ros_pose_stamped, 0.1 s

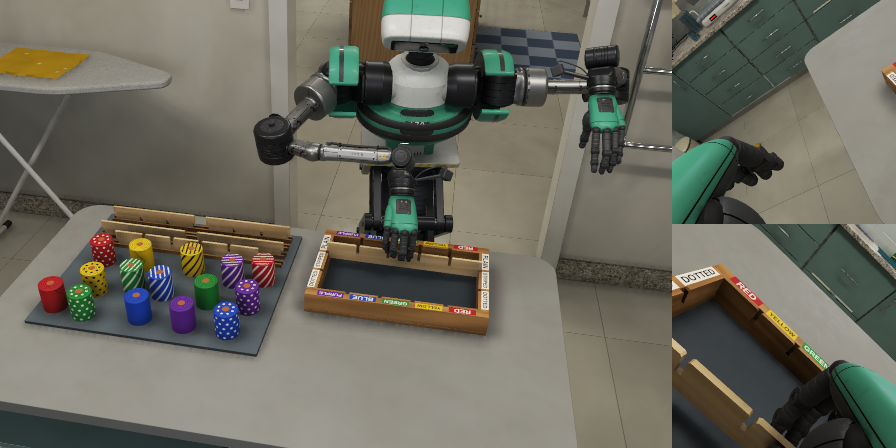R 541 -50 74, 6 -1 -100, 100 -2 6, 1, tips 16 38 124, 22 54 125, 5 53 125, -13 51 121, -28 51 109. L 442 363 293, 0 0 -100, -100 0 0, 96, tips 15 12 123, 21 -106 124, 4 -106 125, -13 -107 122, -28 -104 102. Base. Camera 1906 -221 1057, -83 0 -55, -1 100 2
right_pose: {position: {x: 0.5414, y: -0.0495, z: 0.0736}, orientation: {x: 0.714, y: 0.700, z: 0.018, w: 0.022}}
right_gripper: {position: 0.0010}
right_thumb: {thumb_x: 0.0159, thumb_y: 0.0380, thumb_z: 0.1238}
right_index: {index_x: 0.0221, index_y: 0.0545, index_z: 0.1254}
right_middle: {middle_x: 0.0046, middle_y: 0.0535, middle_z: 0.1246}
right_ring: {ring_x: -0.0128, ring_y: 0.0508, ring_z: 0.1205}
right_little: {little_x: -0.0279, little_y: 0.0509, little_z: 0.1087}
left_pose: {position: {x: 0.4423, y: 0.3628, z: 0.2930}, orientation: {x: 0.707, y: -0.707, z: 0.000, w: 0.000}}
left_gripper: {position: 0.0960}
left_thumb: {thumb_x: 0.0151, thumb_y: 0.0120, thumb_z: 0.1231}
left_index: {index_x: 0.0211, index_y: -0.1057, index_z: 0.1242}
left_middle: {middle_x: 0.0040, middle_y: -0.1062, middle_z: 0.1253}
left_ring: {ring_x: -0.0125, ring_y: -0.1069, ring_z: 0.1216}
left_little: {little_x: -0.0281, little_y: -0.1044, little_z: 0.1022}
base: {forward: 0.0000, left: 0.0000, turn_left: 0.000}

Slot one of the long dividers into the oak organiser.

right_pose: {position: {x: 0.5448, y: -0.0504, z: 0.0680}, orientation: {x: 0.712, y: 0.702, z: 0.021, w: 0.022}}
right_gripper: {position: 0.0000}
right_thumb: {thumb_x: 0.0160, thumb_y: 0.0534, thumb_z: 0.1178}
right_index: {index_x: 0.0206, index_y: 0.0438, index_z: 0.1212}
right_middle: {middle_x: 0.0047, middle_y: 0.0515, middle_z: 0.1237}
right_ring: {ring_x: -0.0121, ring_y: 0.0485, ring_z: 0.1197}
left_pose: {position: {x: 0.4426, y: 0.3627, z: 0.2927}, orientation: {x: 0.707, y: -0.707, z: 0.000, w: 0.000}}
base: {forward: 0.0000, left: 0.0001, turn_left: 0.000}
